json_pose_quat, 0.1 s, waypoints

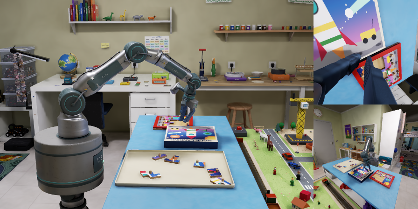R 555 368 883, -26 18 -95, -80 52 31, 16. Base. Camera 754 -1665 1475, -16 96 -24, 99 17 -1
{"arm": {"position": [0.555, 0.368, 0.883], "rotation": [0.073, 0.471, -0.868, -0.142], "gripper": 0.016}, "base": [0.000, 0.000, 0.000]}

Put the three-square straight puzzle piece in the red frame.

{"arm": {"position": [0.543, 0.305, 0.883], "rotation": [0.076, 0.471, -0.867, -0.144]}, "base": [0.000, -0.001, 0.000]}
